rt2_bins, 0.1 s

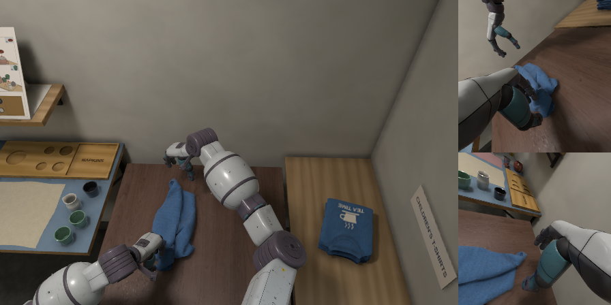R 924 -127 142, 1 0 -100, 70 72 1, 91, tips 22 3 153, 30 116 155, 6 114 154. L 589 -32 84, 1 0 -100, -94 34 -1, 36, tips 22 -31 153, 29 -87 154, 6 -90 154. Base. Camera 55 -254 1218, 66 -5 -75, -10 -100 -2

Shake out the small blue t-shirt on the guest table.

0 130 133 123 128 128 131 97 128 131 128 128 125 128 128 125 128 127 128 127 128 128 128 165 128 128 128 128 128 128 128 128 128 128 128 128
